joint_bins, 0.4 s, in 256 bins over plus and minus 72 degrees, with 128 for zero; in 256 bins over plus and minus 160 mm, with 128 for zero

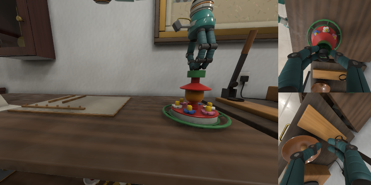R joints 131 66 -100 63 -56 68 134, 694 -243 159, 25 31 -92, 37 85 39, 15, tips 0 -17 145, 12 16 147, -12 16 147. L joints 139 49 -91 82 -65 89 91, 541 52 183, 0 -1 -100, 87 49 -1, 29, tips 0 23 146, 12 -22 146, -12 -22 146. Torso joints 366. Base. Head 31 10. Camera 172 48 145, 84 51 -17, 52 -85 0

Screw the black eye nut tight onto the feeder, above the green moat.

128 128 128 128 128 128 128 31 128 128 128 128 128 128 128 128 128 132 128 122 129 131 125 181 57 128 128 128 128 128 128 128 128 128 128 128 128 128 128 128
